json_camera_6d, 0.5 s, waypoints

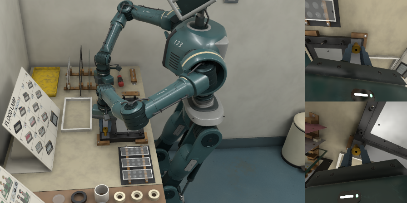R -253 -44 1808, -6 80 60, 67 48 -57, 25. L -216 125 1580, -7 81 59, -100 -9 -1, 24. Base. Camera 1124, 7 -80 -59
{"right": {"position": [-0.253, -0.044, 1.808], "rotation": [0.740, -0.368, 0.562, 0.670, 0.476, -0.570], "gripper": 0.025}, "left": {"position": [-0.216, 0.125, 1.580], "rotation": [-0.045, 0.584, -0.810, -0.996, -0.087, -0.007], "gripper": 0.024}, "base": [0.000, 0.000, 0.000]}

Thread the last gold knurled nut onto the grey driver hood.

{"right": {"position": [-0.257, -0.045, 1.807], "rotation": [0.741, -0.365, 0.563, 0.668, 0.477, -0.571], "gripper": 0.013}, "left": {"position": [-0.216, 0.124, 1.580], "rotation": [-0.045, 0.585, -0.810, -0.996, -0.088, -0.008], "gripper": 0.013}, "base": [0.000, 0.000, 0.000]}
